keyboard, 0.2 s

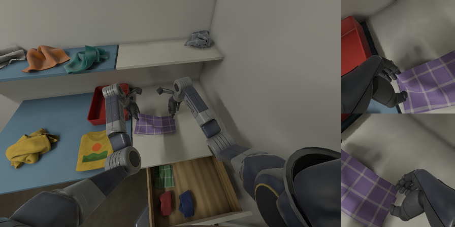R 4 615 475, -8 91 -40, -17 39 91, 36, tips 15 21 124, 21 72 126, 4 72 125, -13 73 121, -27 74 110. L -197 616 455, 27 90 -33, 16 -38 -91, 36, tips 15 -21 124, 21 -72 125, 4 -72 125, -12 -73 122, -28 -75 109. Base. Head -10 52. Camera 1440, 0 79 61, 100 0 0

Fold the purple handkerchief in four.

R> d1 r15 s3 i4 j1 L> r15 s2 i4 j1
